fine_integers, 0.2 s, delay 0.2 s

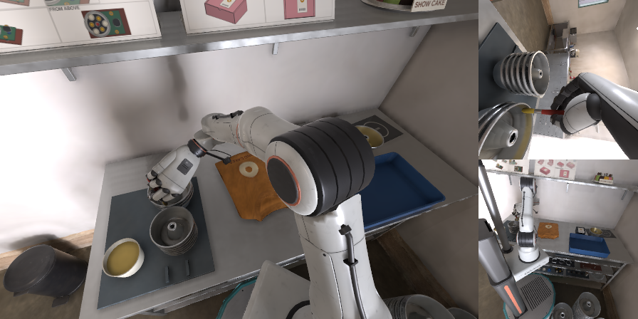R 200 589 1070, -27 70 -66, -96 -27 11, 7, tips 20 51 176, 33 79 177, 10 79 180, -15 61 79, -31 60 72. Base. Head 26 50. Camera 9 193 1645, 58 28 -77, 44 -90 0
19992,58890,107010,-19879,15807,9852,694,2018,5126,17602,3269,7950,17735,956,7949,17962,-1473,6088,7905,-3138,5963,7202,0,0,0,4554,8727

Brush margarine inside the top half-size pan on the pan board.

27309,54763,106888,-20031,15858,9902,53,2349,7664,16674,2998,6481,17146,858,6929,17456,-1423,6058,7903,-3070,5954,7218,-2,-3,3,4551,8726
